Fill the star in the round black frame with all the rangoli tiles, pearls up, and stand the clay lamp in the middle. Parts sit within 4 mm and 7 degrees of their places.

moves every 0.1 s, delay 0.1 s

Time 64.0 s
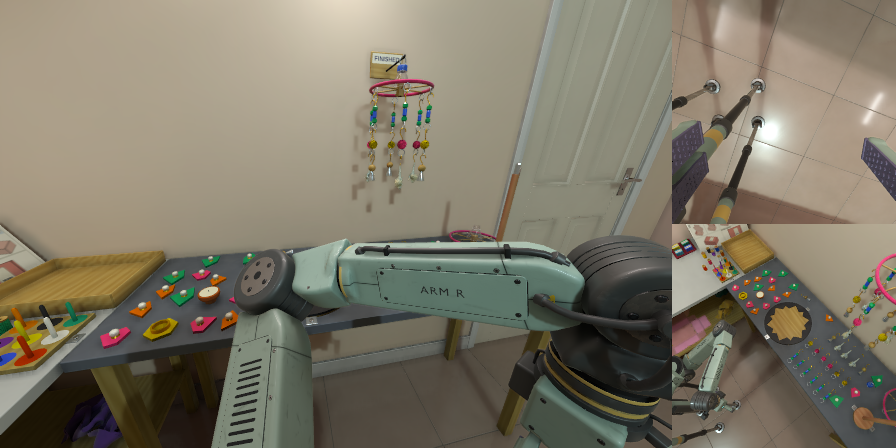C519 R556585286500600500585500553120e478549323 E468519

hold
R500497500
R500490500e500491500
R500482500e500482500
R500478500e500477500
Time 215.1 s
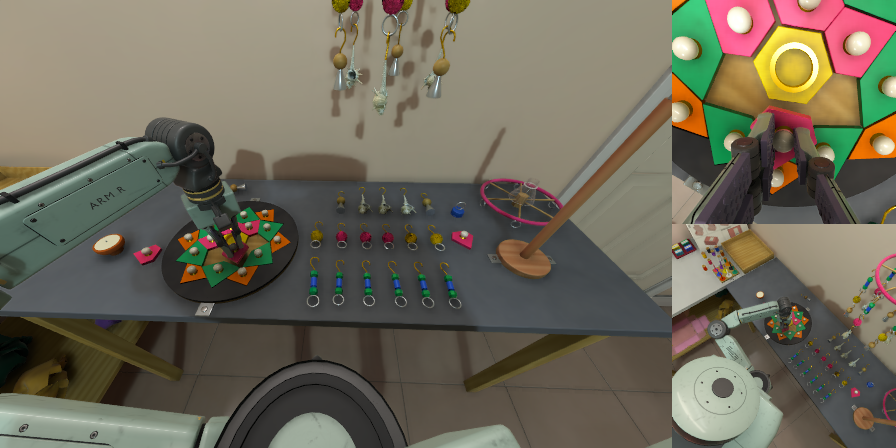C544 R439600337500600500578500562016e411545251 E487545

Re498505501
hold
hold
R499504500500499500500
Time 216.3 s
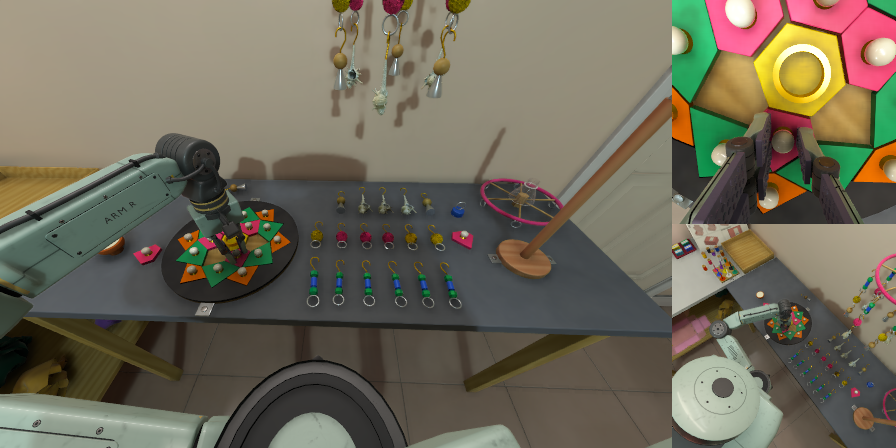C544 R439606337500600500575500567025e409551252 E487545

R500499500
R500493500
R502486500500501500500
R513479500500507500500
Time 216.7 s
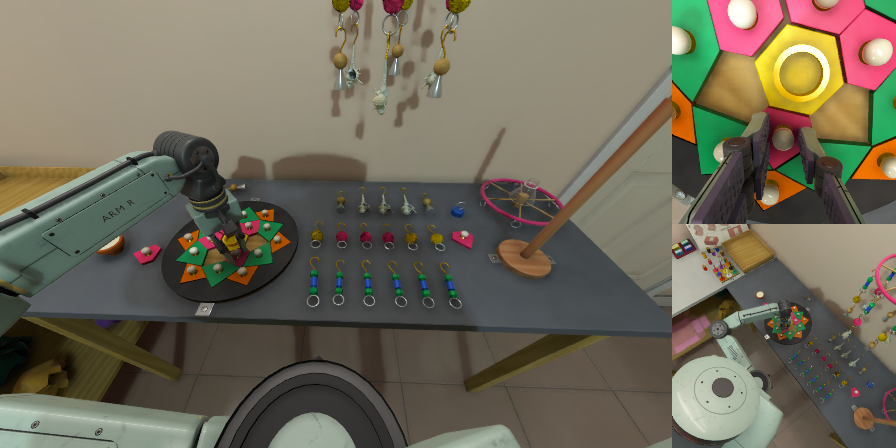C544 R439604337500600500575500567025e409550252 E487545

R527477500500514500500e505487510
R542484499500517500500e505489516
R551493499500518500500e505493522
R557499499500518500500e506495528
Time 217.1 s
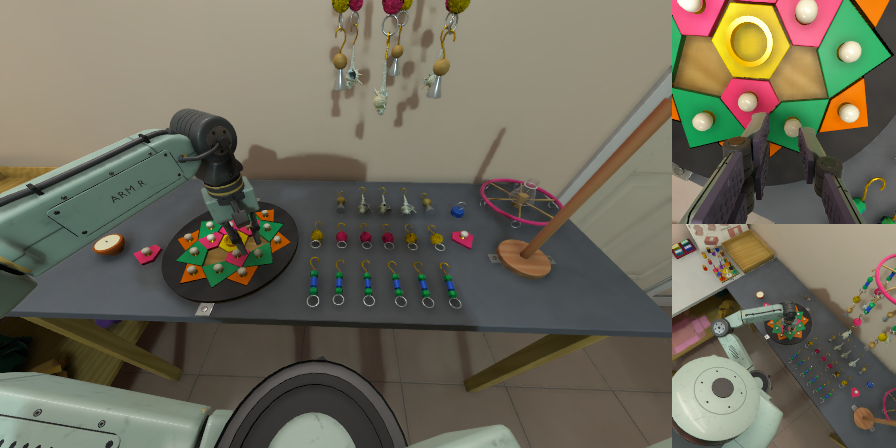C544 R453596337500600500586500550025e411546255 E487545

R557500500500518499500e507495531
R557500500500518499500e510495536
R557500500499517499500e513494539
R557500500500517500500e514504546
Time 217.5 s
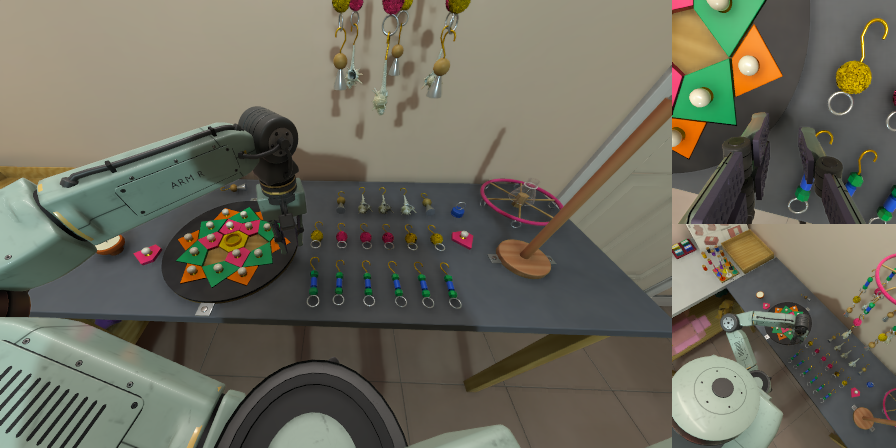C544 R477596336500600500597500525025e414543269 E487545

R557500500500518500500e515512551
R556500501500518499500e521507549
R557500502500518499500e527498546
R557500502500518499500e534494545
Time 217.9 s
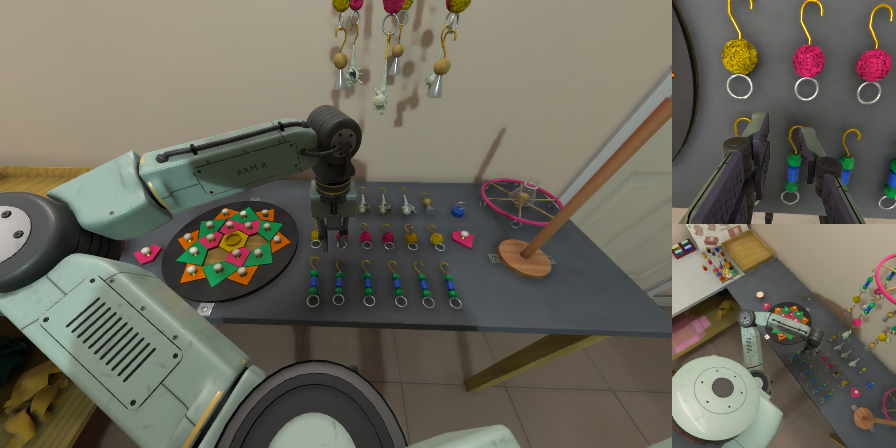C544 R498596336499600500600501503025e422545289 E487545

R557500502500517499500e536495543
R556501502500517499500e539496540
R556500503500518500500e543500540
R557500504500518500500e546513543
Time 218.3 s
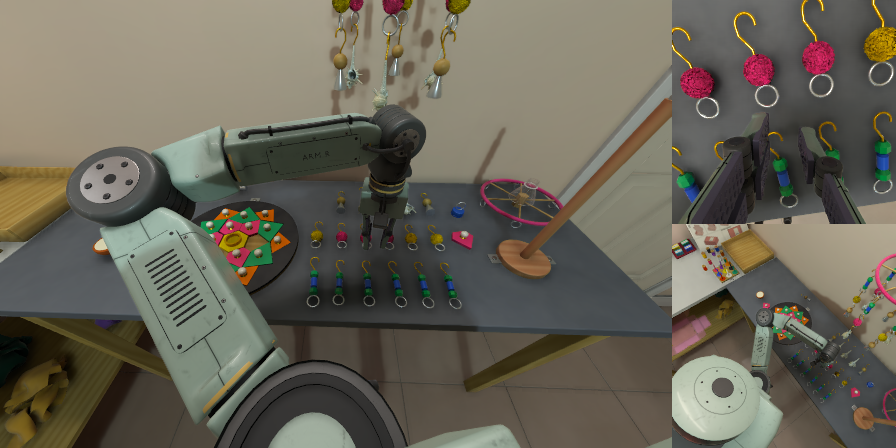C544 R526596337500600500596500473025e438543308 E487545

R556500504500518499500e548515539
R557500505500518499500
R556500506501517499500
R556500508501517499500
